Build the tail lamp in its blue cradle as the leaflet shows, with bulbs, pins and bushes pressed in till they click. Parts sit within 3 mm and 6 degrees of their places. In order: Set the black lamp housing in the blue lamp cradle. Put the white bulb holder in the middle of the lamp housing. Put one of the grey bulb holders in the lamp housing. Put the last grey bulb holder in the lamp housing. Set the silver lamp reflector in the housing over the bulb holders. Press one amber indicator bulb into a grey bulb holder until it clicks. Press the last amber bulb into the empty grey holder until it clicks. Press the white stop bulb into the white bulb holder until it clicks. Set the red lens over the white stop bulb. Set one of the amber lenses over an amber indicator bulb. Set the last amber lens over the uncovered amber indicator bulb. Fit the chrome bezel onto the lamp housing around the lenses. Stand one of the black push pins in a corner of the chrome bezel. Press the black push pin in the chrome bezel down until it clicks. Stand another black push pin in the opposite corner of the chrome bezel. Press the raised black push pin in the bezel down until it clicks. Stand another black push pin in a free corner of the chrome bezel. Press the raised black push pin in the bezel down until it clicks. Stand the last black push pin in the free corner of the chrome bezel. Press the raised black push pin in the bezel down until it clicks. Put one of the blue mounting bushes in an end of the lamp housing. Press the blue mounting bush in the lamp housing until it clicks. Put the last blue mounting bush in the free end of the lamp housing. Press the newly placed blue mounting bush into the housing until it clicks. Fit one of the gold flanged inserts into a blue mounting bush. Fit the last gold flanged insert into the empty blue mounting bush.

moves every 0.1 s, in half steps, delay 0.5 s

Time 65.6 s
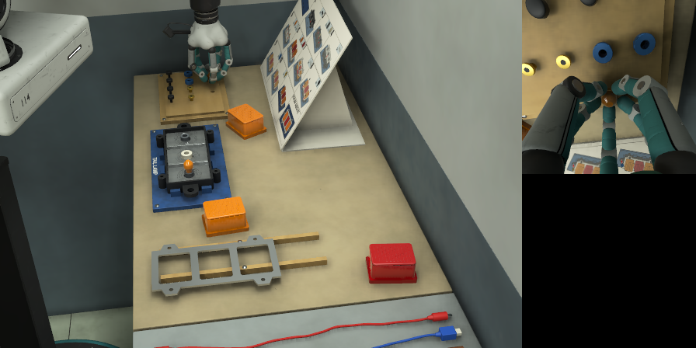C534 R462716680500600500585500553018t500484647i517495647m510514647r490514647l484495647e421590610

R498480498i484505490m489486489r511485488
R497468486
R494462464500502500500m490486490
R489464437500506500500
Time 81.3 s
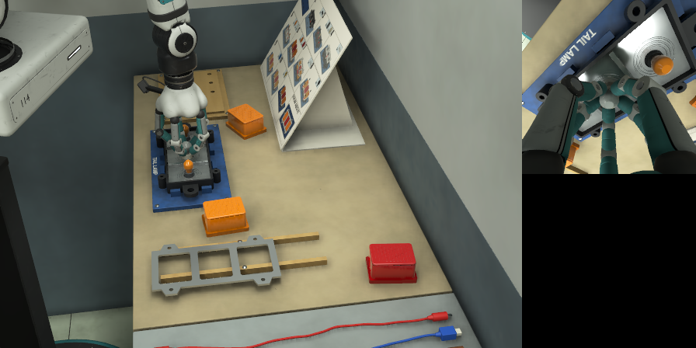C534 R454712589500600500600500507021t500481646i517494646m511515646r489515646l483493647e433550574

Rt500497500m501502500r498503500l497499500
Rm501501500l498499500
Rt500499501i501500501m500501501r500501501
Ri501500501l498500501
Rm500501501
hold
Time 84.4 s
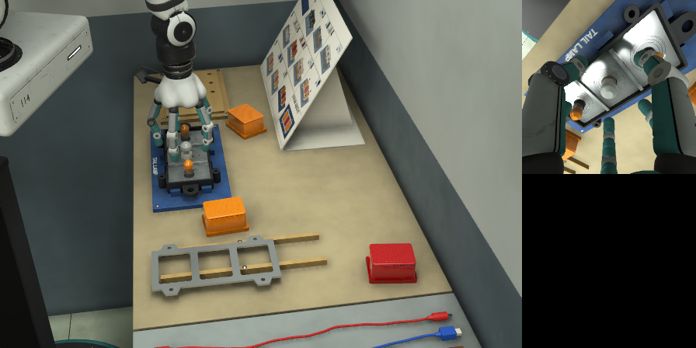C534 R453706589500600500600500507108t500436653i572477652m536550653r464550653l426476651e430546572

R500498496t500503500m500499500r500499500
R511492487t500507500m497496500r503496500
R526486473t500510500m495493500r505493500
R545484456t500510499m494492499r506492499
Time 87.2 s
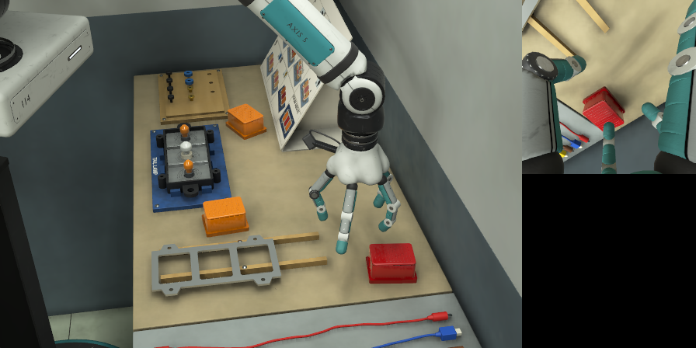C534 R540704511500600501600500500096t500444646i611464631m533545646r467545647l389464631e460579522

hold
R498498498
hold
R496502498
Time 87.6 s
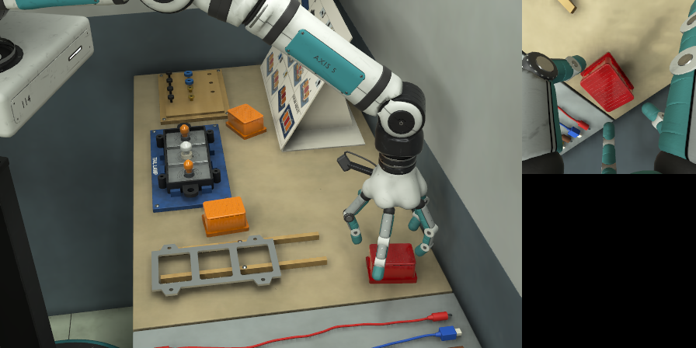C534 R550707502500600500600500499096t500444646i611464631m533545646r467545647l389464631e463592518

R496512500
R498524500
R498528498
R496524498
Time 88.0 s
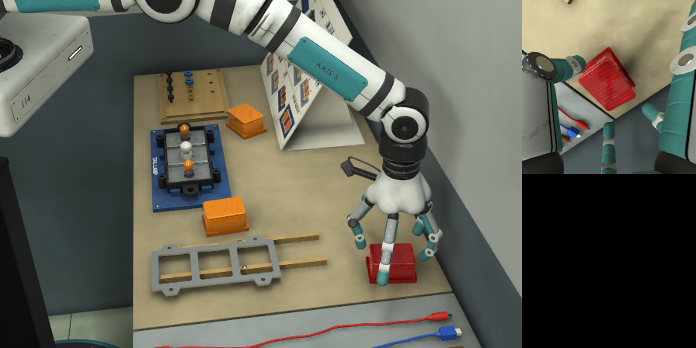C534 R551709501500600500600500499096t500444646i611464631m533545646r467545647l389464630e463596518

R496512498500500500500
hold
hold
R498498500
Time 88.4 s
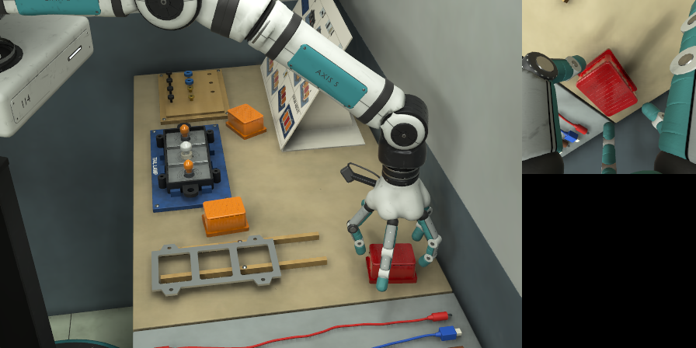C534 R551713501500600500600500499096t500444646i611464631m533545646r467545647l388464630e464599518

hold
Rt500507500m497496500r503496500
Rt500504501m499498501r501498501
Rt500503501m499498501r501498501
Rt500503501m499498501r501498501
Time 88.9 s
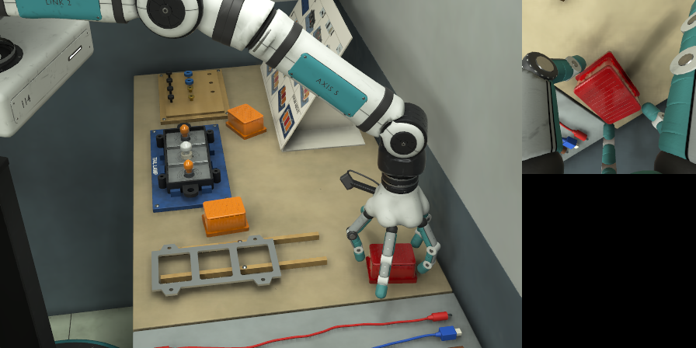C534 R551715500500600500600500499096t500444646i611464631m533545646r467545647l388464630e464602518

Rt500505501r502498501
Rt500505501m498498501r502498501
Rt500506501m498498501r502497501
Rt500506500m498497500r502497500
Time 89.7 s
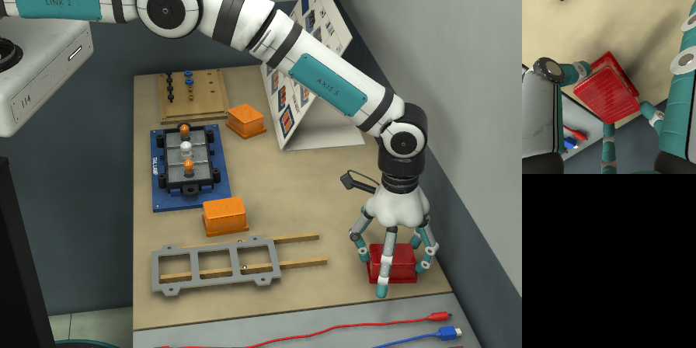C534 R551715501500600500600500499084t500453648i611464631m531542648r470542648l388464630e464602518

Rr504495499
R496496500
R488490507
R477482517
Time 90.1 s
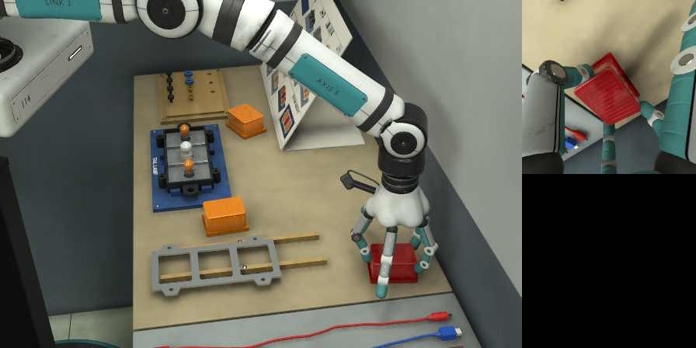C534 R551715501500600500600500499079t500457649i611464631m529541649r471540649l388464630e464602518

R460474534
R443470551502498500500
R428470564
R418472570502498500500
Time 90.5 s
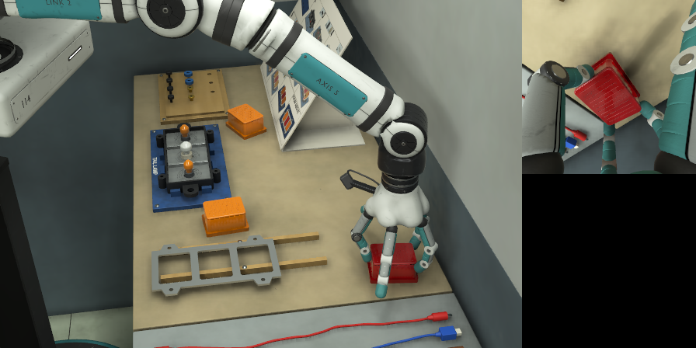C534 R551715501500600500600500499079t500457649i611464631m530541649r471541648l388464630e464600518

R416474573502496502500
R416474573502496502500
R418476574504496502500
R416476573504496500500
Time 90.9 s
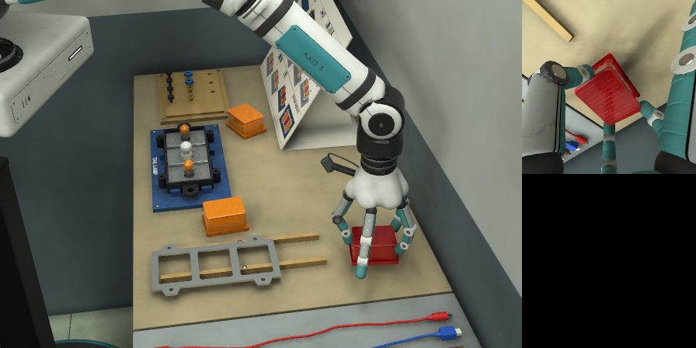C534 R539710511501600500600499500079t500457649i612464630m530541649r471541648l388464630e461581522

R416476571504496500500
R416476571504496502500
R418476574502496502500
R418476574502496500500
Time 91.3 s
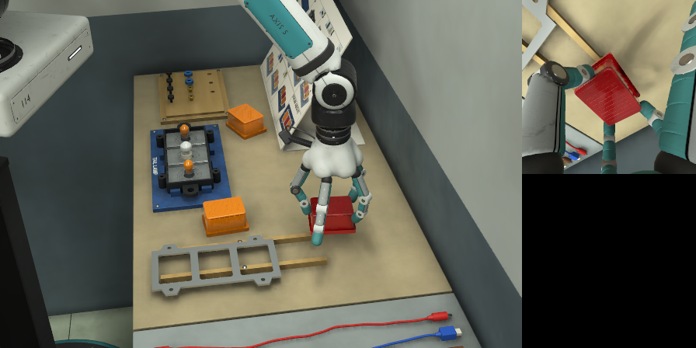C534 R524705526501600501600499502079t500457649i612464630m530541649r471541648l388464630e456568528

R416478573504494500500
R416478573504494502500
R418480574504496502500
R418482574504496502500
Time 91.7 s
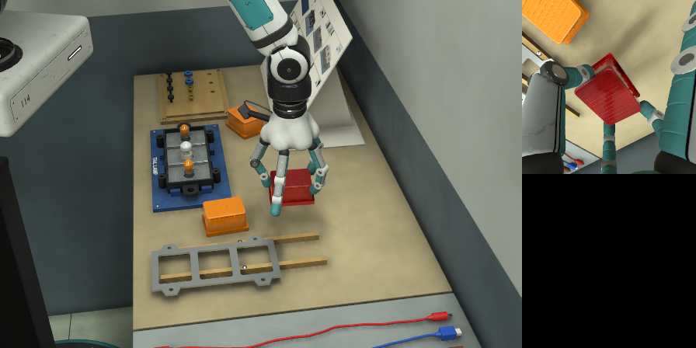C534 R506700542500600503600500505079t500457649i612464630m530541649r471541648l388464630e449555536

R416484573
R416488573502496500500
R416496573504496500500
R418506574
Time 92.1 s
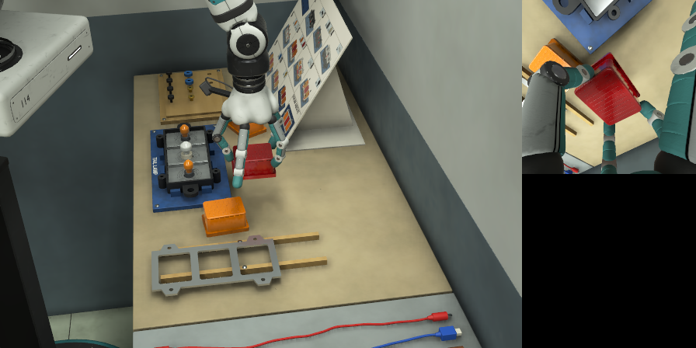C534 R486695560500600505600499509079t500457649i612464630m530541649r471541648l388464630e437543547

R426524564502498502500
R439540553
R462546532502498500500
R483540513
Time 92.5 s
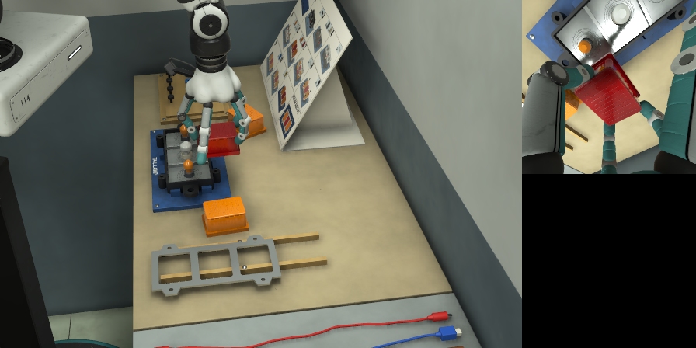C534 R467693576500600507599499512079t500457649i612464630m530541649r471541648l388464630e428538556

R494522502
R498506500
hold
hold
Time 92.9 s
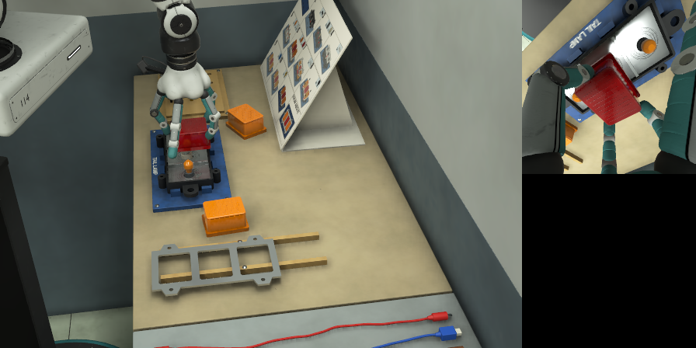C534 R455700587499600507599500513079t500457649i612464630m530541649r471541648l388464630e427540564

R498504498502500502500
R498510498504500502500
R498510498502500502500
R498506498
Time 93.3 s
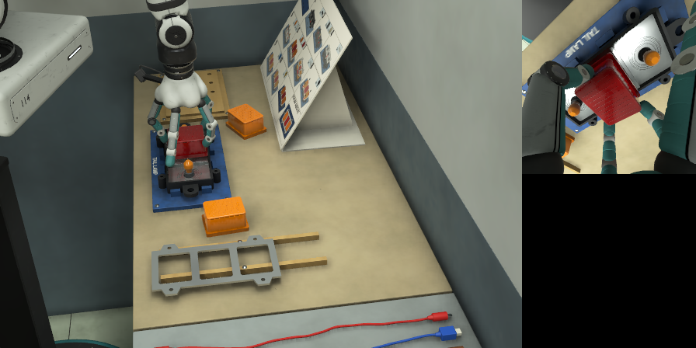C534 R454704588499600507599500514079t500457649i612464630m530541649r471541648l388464630e430544568

R496502496
R496500492
R496502496496500500500
R498504500492500500500
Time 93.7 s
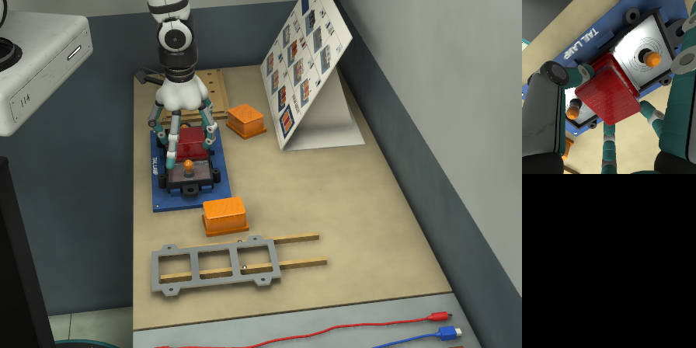C534 R454706588498600509599501513079t500457649i612464630m530541649r471541648l388464630e432546568

R498506504490500497500
R498506506492500498500
R498504504494500500500
R498500500
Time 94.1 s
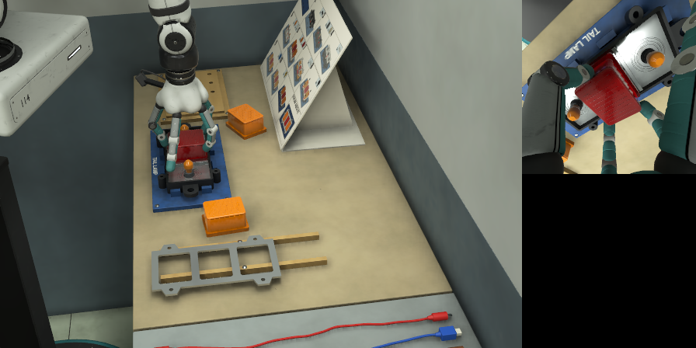C534 R454707588497600507599502513079t500457649i612464630m530541649r471541648l388464630e432546568

hold
hold
R498500500
Rt500492500m503505500r497505500
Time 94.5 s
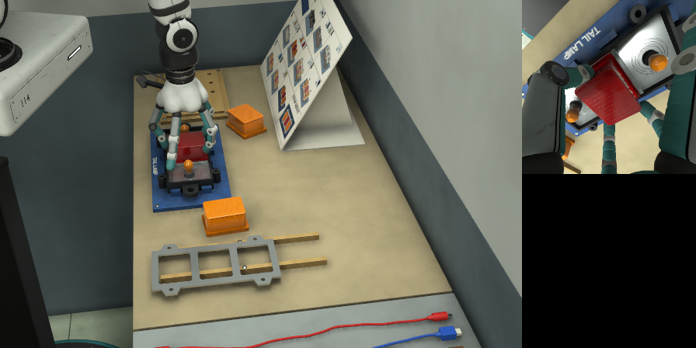C534 R454708589498600502599501514079t500457649i612464630m530541649r471541648l388464630e432548571

hold
Rt500491501m504505500r497505500
Rt500494500r497503500
Rt500496499m502502499r498501499
Rt500497498r498501499
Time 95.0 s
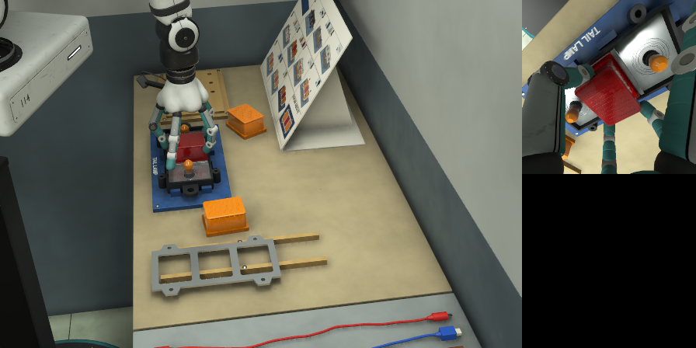C534 R454709589498600501599502513081t500456649i612464630m530541649r471541648l388464630e432548572

Rt500497498r499502499
Rm500501499r499501499
Rt500498499m500500499r500500499
hold
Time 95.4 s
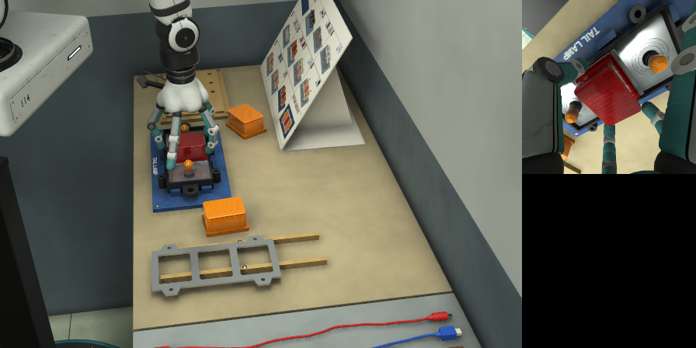C534 R454709589498600501599502513095t500446649i612464630m534546649r467546648l388464630e432548572

hold
R498478498
R500460500500502498500
R509456513500508498500
R520462531500518500500
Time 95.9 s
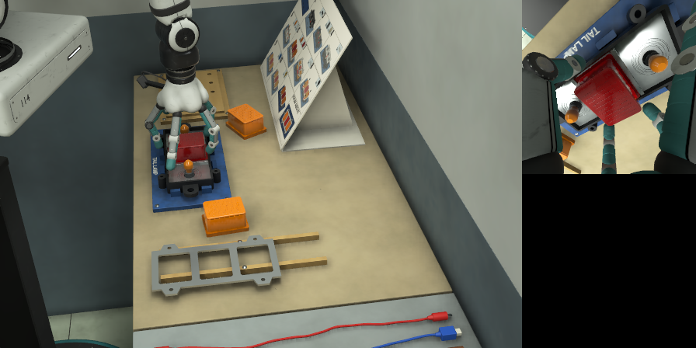C534 R454709589498600501599502513098t500443647i612464630m534547647r466546647l388464630e432548572

R539476554500538500500
R554490571500556500500
R560500575500566500500
R558506575500572500500
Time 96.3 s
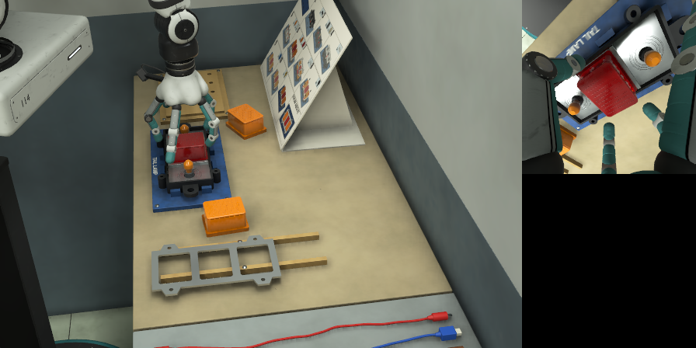C534 R454704589499600501599501512099t500443647i612464630m534547647r467546647l388464630e429545570

R556508575500574498500
R556510575500572498500
R556516573500566498500
R550524567500554500500
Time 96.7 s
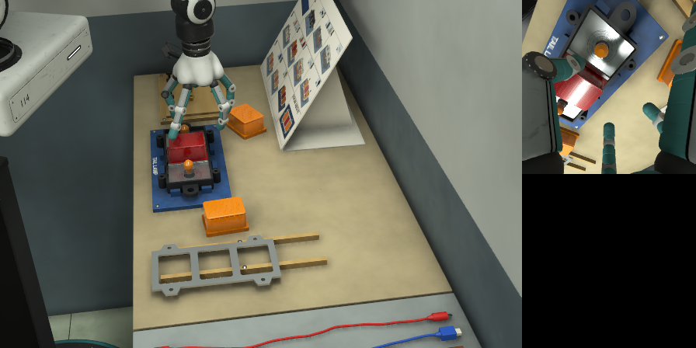C534 R464700602499600501598501480099t500443647i612464630m534547647r467546647l388464630e428545573

R533530546500534500500
R517530523500516498500
R506518506502506498500
R500504500502502498500
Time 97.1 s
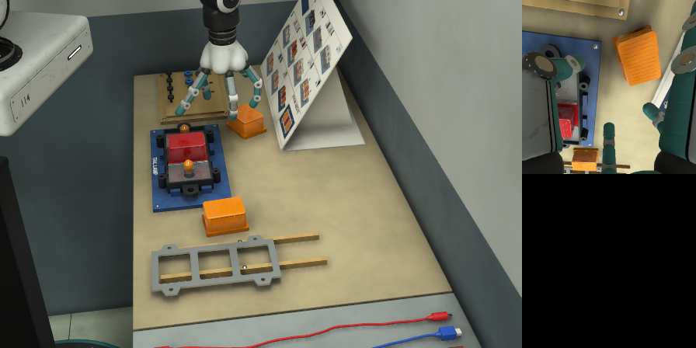C534 R478703621500600500569500428099t500443647i612464630m534547647r467546647l388464630e433557582

hold
hold
R496512498
R496524498
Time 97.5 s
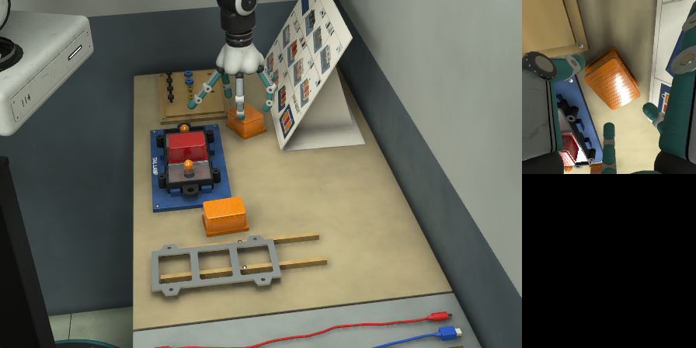C534 R483709628500600500556500417099t500443647i612464630m534547647r467546647l388464630e436565586

R498528500
R498522500
R498512498
hold
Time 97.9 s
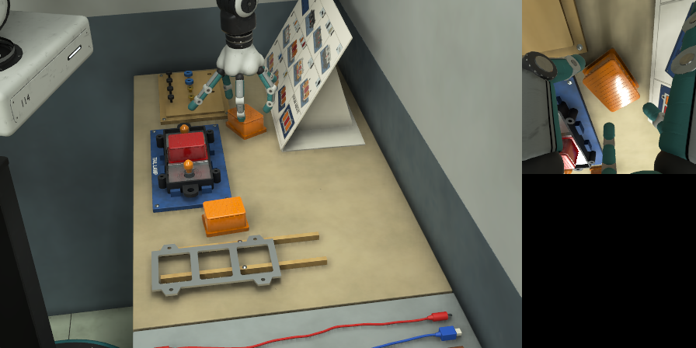C534 R484709628500600500556500417099t500443647i612464630m534547647r467546647l388464630e436565586

hold
hold
Rt500506501m497496500r502497501
Rt500504501m498498501r501498501
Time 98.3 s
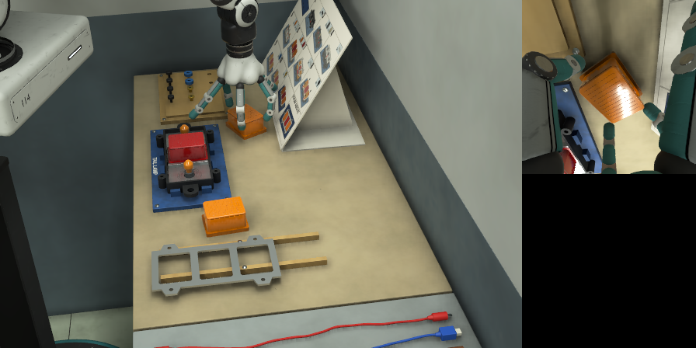C534 R483715628500600500556500417099t500443647i612464630m534547647r467546647l388464630e438570588

Rt500504501m498498501r501498501
Rt500505501m498498501r502497501
Rt500505501m498497501
Rt500506500m498496500r502497500
Rt500507500m498496500r503496500
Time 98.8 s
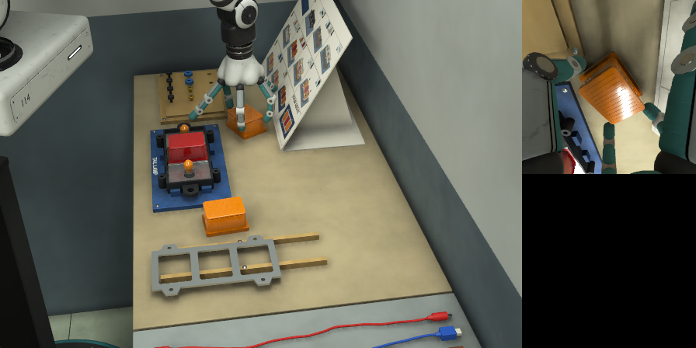C534 R483715628500600500556500417093t500446647i612464630m533545647r468545647l388464630e438570588

Rt500507500m497496500
Rt500506500r502497500
Rt500507499m497496500r503497500
Rt500507499
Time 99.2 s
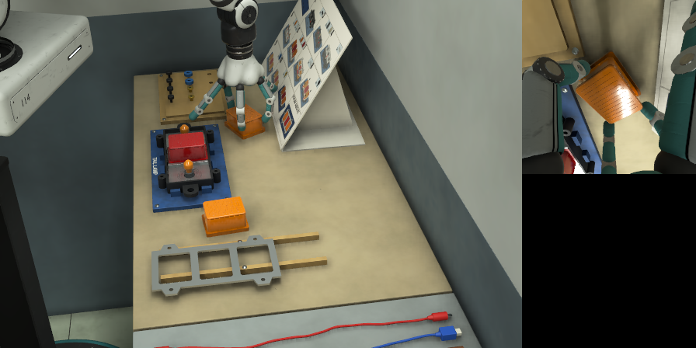C534 R483715628500600500556500417087t500451648i612464630m531543648r469542648l388464630e438570588

hold
R496496498r502496500
R492486496500498500500m497495499
R484474491500492500500
R467458480500478500500
R450448469498464502500
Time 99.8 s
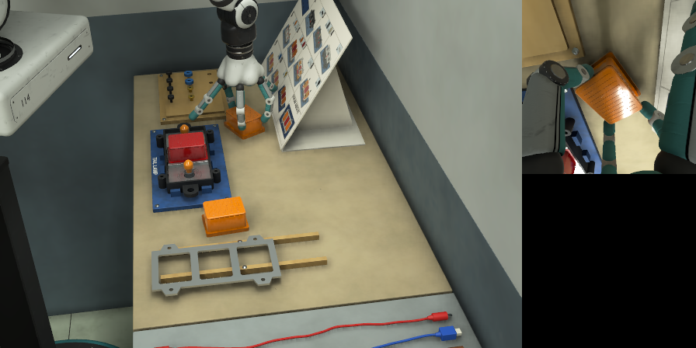C534 R483715628500600500556500417080t500457649i612464630m530542649r471540648l388464630e438570588

R438442460496448504500
R432444456496434504500
R432446456496428504500
R432450458494430504500
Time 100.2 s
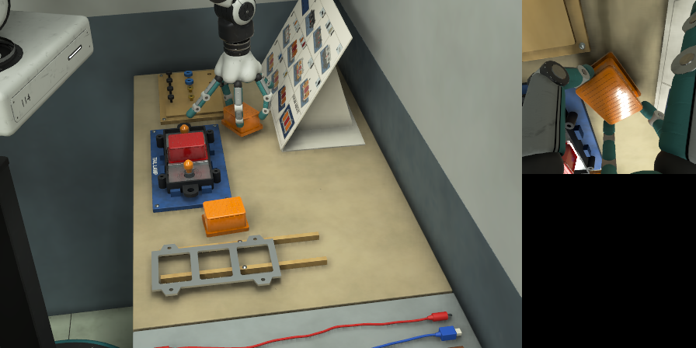C534 R481712627500600500560500420080t500457649i612464630m530542648r471540649l388464630e437567587

R432462458494436502500
R436480460496442502500
R450512467496450502500
R465542478496460500500
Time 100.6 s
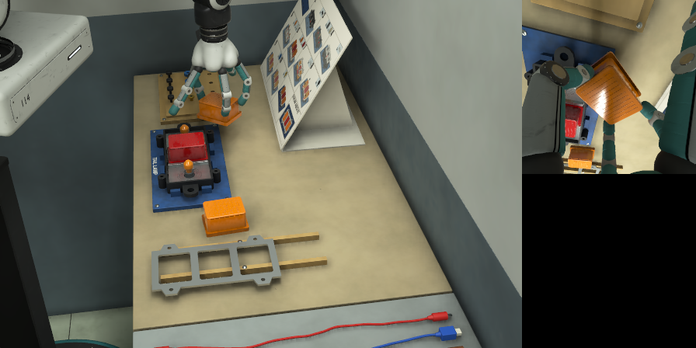C534 R468700618499600498587500451080t500457649i612464630m530542648r471540649l388464630e429553582

R481552489498476500500
R492542494498488502500
R498522496
R498506498500498500500
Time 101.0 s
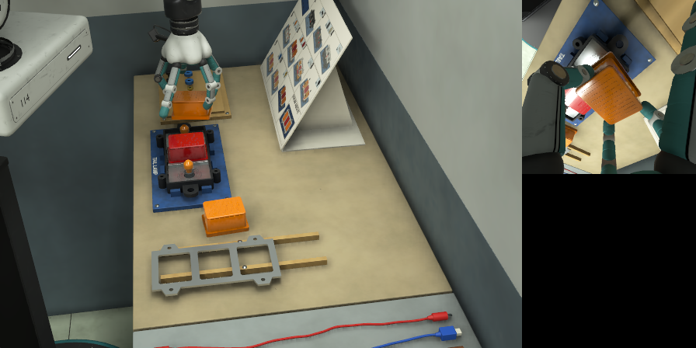C534 R455694609500600494600500497080t500457649i612464630m530542648r471540649l388464630e420542578

hold
hold
R498502496502502500500
R498508494
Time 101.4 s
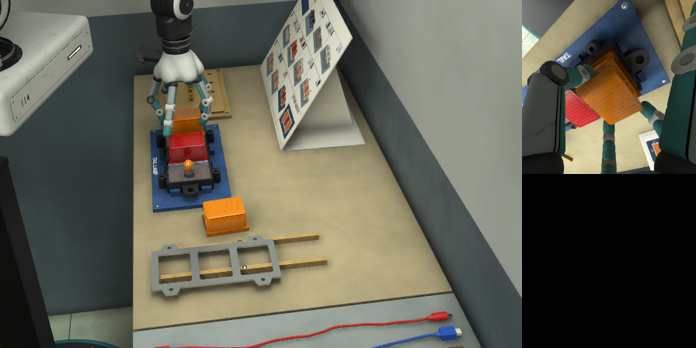C534 R451704607500600492599501513080t500457649i612464630m530542648r471540649l388464630e422547582

R498508496
R498506500
R496502504
R496502504
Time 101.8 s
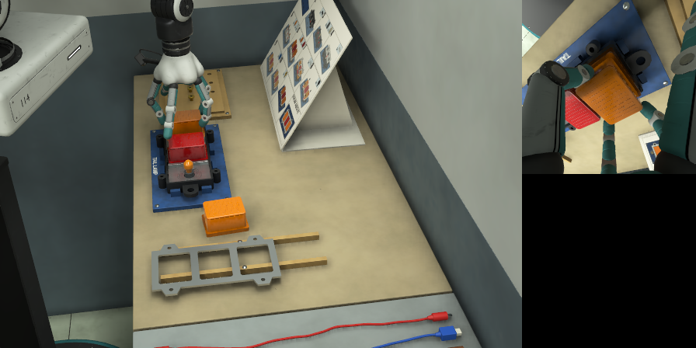C534 R451704607501600492599500514080t500457649i612464630m530542648r471540649l388464630e423548583

R498502500506500500500
R500504496510500501500
R500504494510500501500
R498504492508500500500
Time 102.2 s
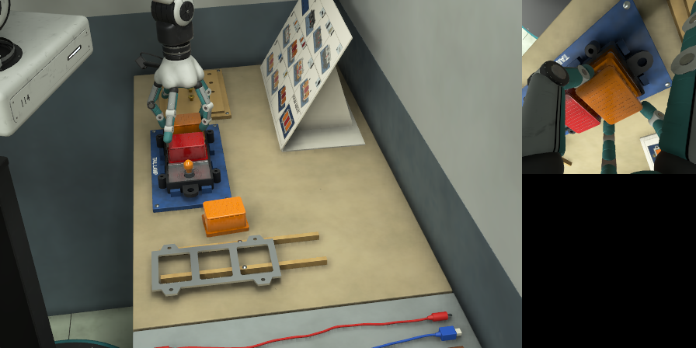C534 R451706607500600493599501513080t500457649i612464630m530542648r471540649l388464630e424549583

R498504494506500500500
R500502496
hold
hold
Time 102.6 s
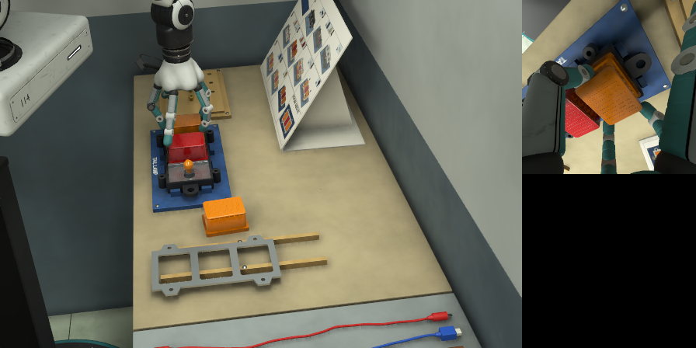C534 R451708607500600498599500513080t500457649i612464630m530542648r471539649l388464630e425550582

hold
Rt500492500m503505500r496505500
hold
Rt500491501m504505500
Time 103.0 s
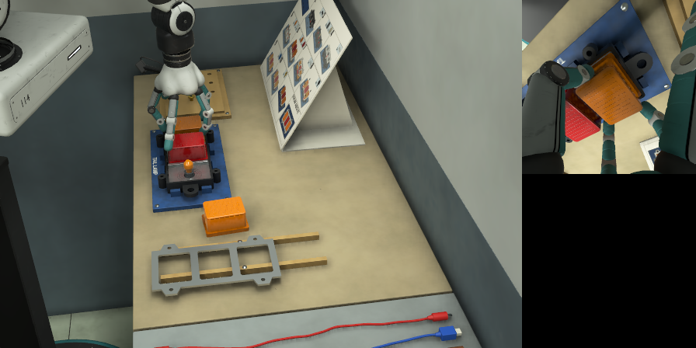C534 R451708606500600501599500513080t500457649i612464630m530542648r471540649l388464630e426550582

Rt500493500r498503500
Rt500496499m501500499r499502499
Rt500497498m501500499r499502499
Rt500497498r499502499
Rm500500499r499502499
hold
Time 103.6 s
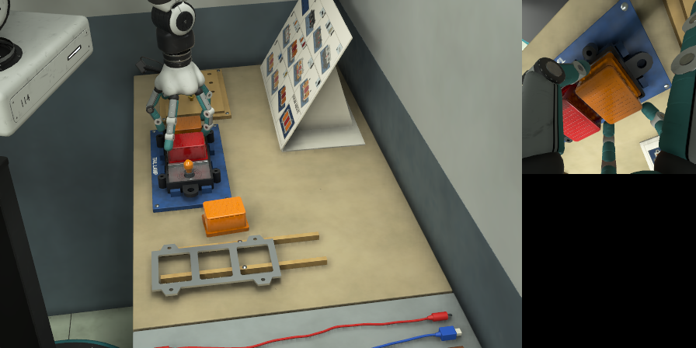C534 R451708606500600501599500513092t500449649i612464630m533546648r468544649l388464630e426550581

Rr500500499
hold
hold
R498482498
